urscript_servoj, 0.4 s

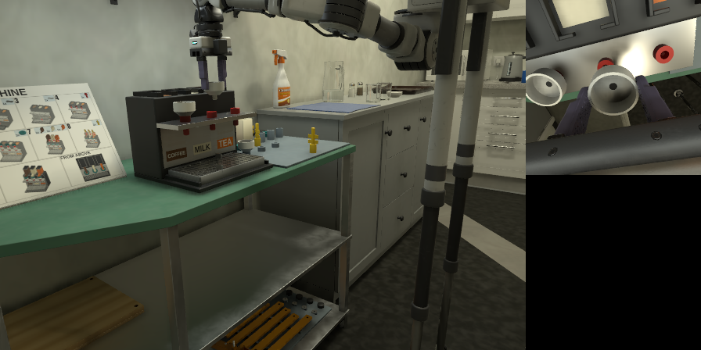R joints -87 103 82 81 78 100 5, 640 409 1056, -1 -2 -100, 0 -100 2, 55. Torso joints 650. Base. Camera -147 1172 1103, 61 -74 -27, -78 -63 -3
servoj([-1.5223, 1.7903, 1.4365, 1.4069, 1.3575, 1.7452, 0.0799])
rq_move(128)
set_torso([0.650])
set_base([0.000, 0.000, 0.0000])

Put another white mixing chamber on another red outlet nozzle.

servoj([-1.5177, 1.7903, 1.4427, 1.3752, 1.3690, 1.7440, 0.1094])
rq_move(151)
